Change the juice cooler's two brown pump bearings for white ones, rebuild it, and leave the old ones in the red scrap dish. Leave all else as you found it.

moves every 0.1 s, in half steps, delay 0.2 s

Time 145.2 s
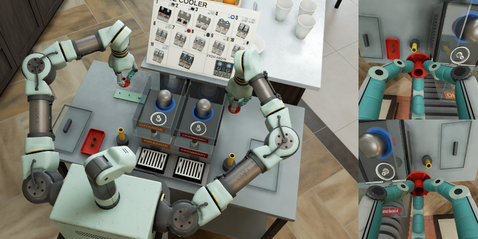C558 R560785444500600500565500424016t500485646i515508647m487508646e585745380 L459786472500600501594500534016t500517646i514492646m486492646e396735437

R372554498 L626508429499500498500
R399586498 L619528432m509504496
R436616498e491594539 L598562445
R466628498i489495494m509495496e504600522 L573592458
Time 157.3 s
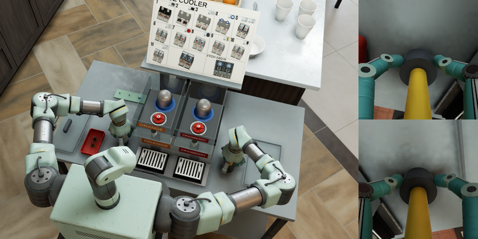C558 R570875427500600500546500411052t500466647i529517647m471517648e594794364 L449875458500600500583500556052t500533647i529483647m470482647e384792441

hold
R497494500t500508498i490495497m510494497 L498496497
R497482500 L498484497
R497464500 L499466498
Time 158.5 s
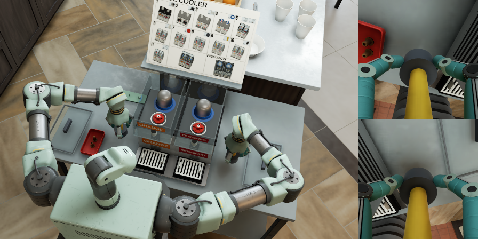C558 R570850427500600500545500411050t500466646i529517646m471516646e597783363 L449850458500600501583500556051t500533647i528483647m470483647e381778442

R496344495 L498344497
R496344495 L498344497
R495342496 L498344497
R493344498 L500344497
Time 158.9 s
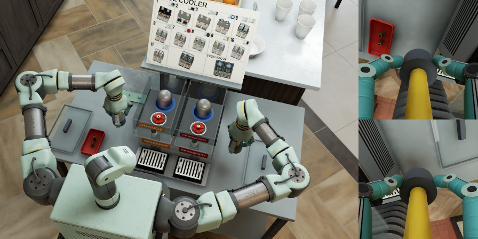C558 R570827427500600501546501411050t500466646i529517646m471516646e598773362 L449827458500600501583500556050t500533647i528483647m470483647e380763441

R482346503 L512346496
R467350509 L529352496
R442364523500502500500 L558366494
R418384534 L585386494
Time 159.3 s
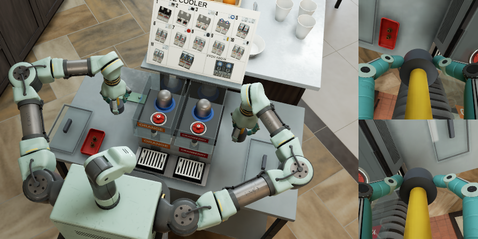C558 R569804427500600501545501411050t500466646i529517646m471516646e597761363 L449804457500600501583500556050t500533647i528483647m470483647e381748439

R393416544 L611418492500498500500
R377448552 L631448492
R366478557 L642480490
R365504556 L643504491
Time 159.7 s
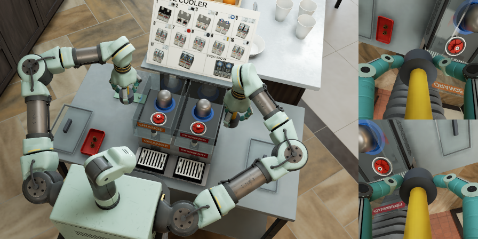C558 R557787433500600501545501411050t500466646i529517646m471516646e591750372 L462787457500600500583500556050t500533647i528483647m470483647e392736437

R378542551 L627544490
R400580539e451564581 L603578491
R432610526 L567610493e562584524
R461624514 L536624495
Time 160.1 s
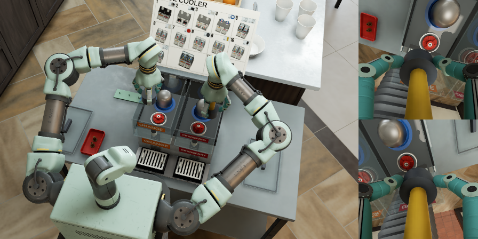C558 R538788442500600500545500411050t500466646i529517646m471516646e580748387 L484789456499600500582501557050t500533647i528484647m470483647e414735438

R482614506 L513614498
R493592500 L502592496
R496558495 L498558497
hold
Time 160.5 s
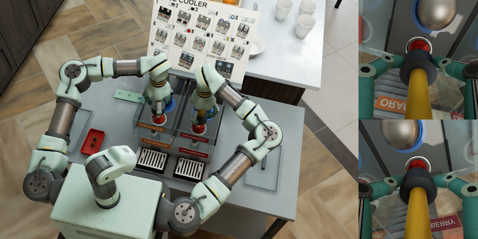C558 R532807445500600500545500411050t500466646i529517646m471516646e578761393 L490807455499600500582500557050t500533647i528484647m470483647e421747441

R498510497
hold
hold
hold
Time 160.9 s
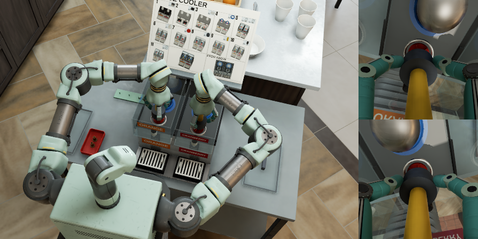C558 R532812444500600501545501411050t500466646i529517646m471516646e579766393 L490812455500600500582500557050t500533647i528484647m470483647e421752442

R496500498 L498502501
R496504498 L498506501
R496506498 L498508501
R497508500 L499510498
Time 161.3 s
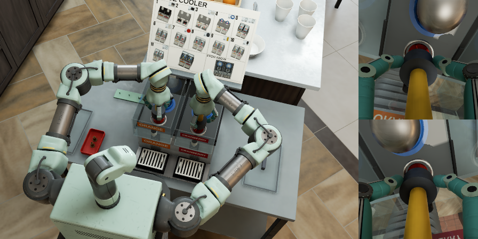C558 R532813444500600501545501411050t500466646i529517646m471516646e579766393 L490813456500600500582500557050t500533647i528484647m470483647e421752442

R497510500 L499510498
R496512498 L499512498
R496514498 L496514498
R498518497 L496518498
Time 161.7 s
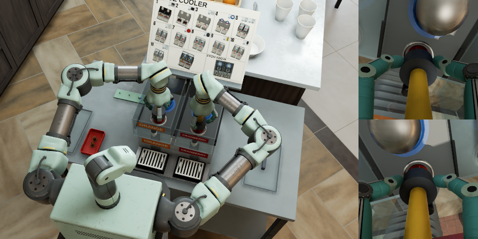C558 R532814445500600501545501411050t500466646i529517646m471516646e579767393 L491815456500600500582500557050t500533647i528484647m470483647e421754443

R498520497 L496520498
R499520498 L498522497
R499520498 L498522497
R499522498 L498522497
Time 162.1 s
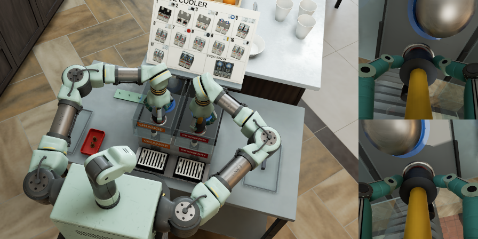C558 R532817444500600501545500411050t500466646i529517646m471516646e579769393 L491818456500600500582500557050t500533647i528484647m470483647e421756443

R498522497 L498522497
R496520498 L498520497
R496514498 L496514498
Rt500508498m509493497
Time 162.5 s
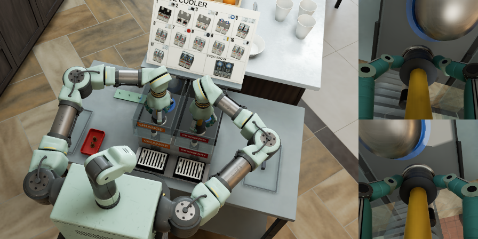C558 R532821445500600501545501411050t500466646i529517646m471516646e579771393 L491822456500600500582500557050t500533647i528484647m470483647e421758443

hold
Li491506497m510507497
hold
hold
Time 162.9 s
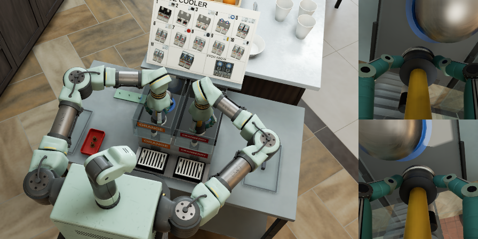C558 R532823445500600501545501411050t500466646i528517646m471516646e579773393 L491823456500600500582500557050t500533647i528484647m470483647e421759444

Rt500504499i496497499m505497499 L499498498t500496499i495503499m505504499
R499494498t500501500i500500501m501500500 Lt500499500i499500500m501500500
Rt500498500i501501500m499501500 L499496498t500502500i501499500m499499500
R499490498t500497500i502501500m498501500 L499492498t500503500i502499500m498499500
R498480497t500496500i503502500m497501500 L498482497t500504500i503498500m497498500
R496464498t500496500i504502500m495502500 L498466497t500506500i505497500m495497500
R496444498i504502500m496502500 L498446497t500504500m497498500
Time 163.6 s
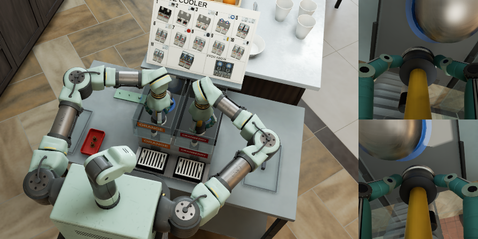C558 R532823445500600501545501411055t500464647i530518647m470517647e579772393 L491823456500600500582500557055t500535647i530482647m469482647e421759444

R496422498 L496428498
R498394497t500499500m499501500 L496402498
R500370497 L496378498
R511356494 L486360498
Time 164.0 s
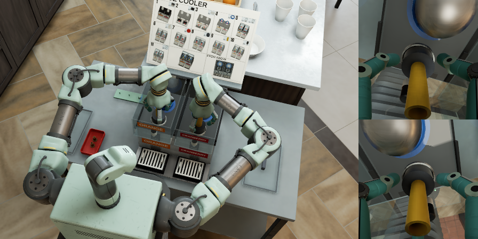C558 R532818445500600501545501411063t500460647i534520647m466519647e579768393 L491818456500600500582500557064t500540647i534480647m465480647e421755443

R528356491500498500500 L472358499500502500500
R563378488500490500500 L438374501500508500500
R597408483500480500500e526440448 L405402503500516500500
R627444480500474500500 L376438505500522500500
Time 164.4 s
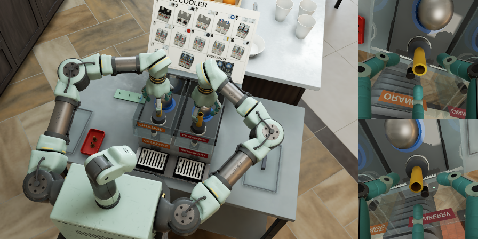C558 R533796444500600501545501411064t500460647i535520647m465520647e578754392 L489798456500600501582500557064t500540647i535480647m465479647e421742440

R641470478499470498500 L358468506500526500500
R649492476499470498500 L349488508500526500500e364502494
R649508476499468498500 L347500509500526500500
R648526475500466500500 L347514509498526501500
